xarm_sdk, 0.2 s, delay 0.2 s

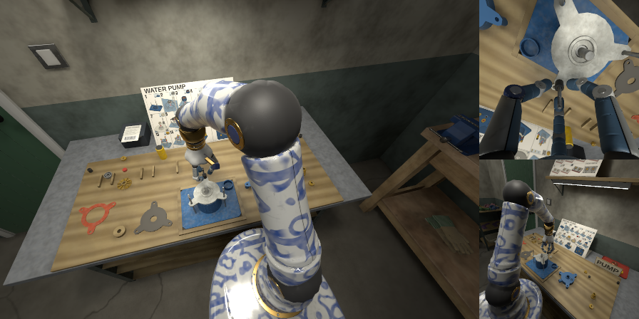R 450 154 131, -1 0 -100, 0 100 0, 28, tips 0 -22 147, 19 11 146, -19 11 146. Base. Camera 15 131 704, 62 -17 -77, -26 -97 0
arm.set_servo_cartesian([450.2, 154.4, 131.0, -179.8, -0.8, -179.8])
arm.set_gripper_position(166)
arm.move_thumb(0.0, -21.7, 147.1)
arm.move_index(19.3, 11.2, 146.5)
arm.move_middle(-18.9, 10.6, 146.3)
base.move(0.0, 0.0, 0.0)

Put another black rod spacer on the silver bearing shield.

arm.set_servo_cartesian([449.3, 155.0, 192.8, -180.1, 0.1, -179.8])
arm.set_gripper_position(167)
arm.move_thumb(0.0, -21.8, 147.0)
arm.move_index(18.5, 11.2, 146.5)
base.move(-0.1, 0.2, 0.0)
